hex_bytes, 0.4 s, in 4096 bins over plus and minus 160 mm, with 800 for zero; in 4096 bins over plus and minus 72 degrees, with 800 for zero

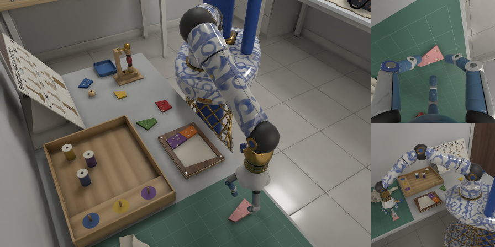R 180 740 451, 1 100 -1, 93 -1 -38, 54, tips 0 -35 147, 31 17 147, -30 18 147. Base. Camera 808, 0 70 71, 100 0 0

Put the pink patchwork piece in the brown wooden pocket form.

7ED82481E80381A7EB9DF800800800800800800800800800800800800
